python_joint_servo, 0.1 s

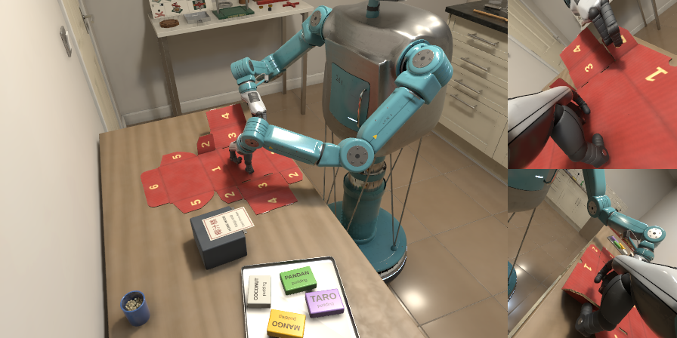R joints 34 39 -28 118 77 -79 -34, 407 -131 37, 2 12 -99, 16 98 12, 28, tips 16 17 107, 16 77 108, 6 43 74. L joints 55 6 -40 74 57 -78 -40, 538 -8 -1, 1 -1 -100, -19 98 -1, 28, tips 15 -17 106, 16 -77 107, 6 -44 75. Torso joints 283. Base. Camera 897 910 769, -31 -72 -62, -90 44 -6
right.servo_j([0.594, 0.687, -0.494, 2.065, 1.343, -1.378, -0.593])
right.gripper.move(0.028)
right.move_thumb(0.016, 0.017, 0.107)
right.move_index(0.016, 0.077, 0.108)
right.move_middle(0.006, 0.043, 0.074)
left.servo_j([0.964, 0.105, -0.700, 1.289, 0.998, -1.366, -0.699])
left.gripper.move(0.028)
left.move_thumb(0.015, -0.017, 0.106)
left.move_index(0.016, -0.077, 0.107)
left.move_middle(0.006, -0.044, 0.075)
torso.move(0.283)
base.move(0.000, 0.000, 0.000)

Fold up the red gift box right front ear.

right.servo_j([0.635, 0.619, -0.551, 2.057, 1.282, -1.384, -0.537])
right.move_thumb(0.015, 0.017, 0.106)
right.move_index(0.016, 0.077, 0.107)
right.move_middle(0.006, 0.044, 0.075)
left.servo_j([0.956, 0.101, -0.704, 1.265, 0.997, -1.356, -0.715])
left.gripper.move(0.029)
left.move_thumb(0.013, -0.016, 0.107)
left.move_index(0.015, -0.078, 0.108)
left.move_middle(0.007, -0.044, 0.075)
